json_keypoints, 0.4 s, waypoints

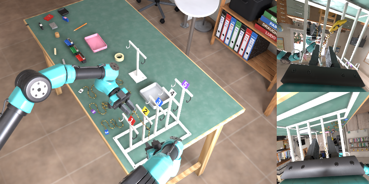R 688 -136 913, 37 74 -56, -89 45 0, 27. L 734 38 979, -5 -95 -31, 100 -5 0, 22. Camera 123 -528 2107, 49 42 -77, 67 -75 2
{"right": {"points": [643.6, -225.1, 980.5, 708.7, -146.7, 913.0, 667.0, -125.8, 913.2]}, "left": {"points": [739.8, 152.0, 1016.0, 754.6, 37.0, 978.7, 712.7, 39.2, 978.7]}}

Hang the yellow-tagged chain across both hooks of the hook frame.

{"right": {"points": [623.5, -268.8, 998.0, 708.0, -200.1, 930.4, 627.4, -159.8, 930.8]}, "left": {"points": [744.1, 199.8, 1033.0, 782.8, 83.5, 995.8, 693.1, 88.4, 995.6]}}
